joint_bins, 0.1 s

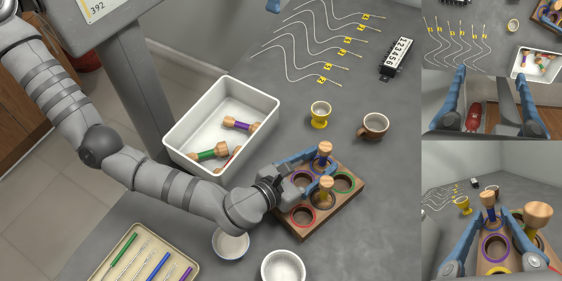R joints 47 5 -39 46 -94 71 -106, 659 104 63, 10 96 -27, 99 -11 0, 44. L joints 106 63 -84 122 -119 129 -155, 404 280 308, 0 0 -100, 15 -99 0, 124. Camera 898 -313 860, -49 29 -82, 67 73 -14

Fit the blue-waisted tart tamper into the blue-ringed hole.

127 135 128 138 128 130 134 91 128 128 128 128 128 128 128 255
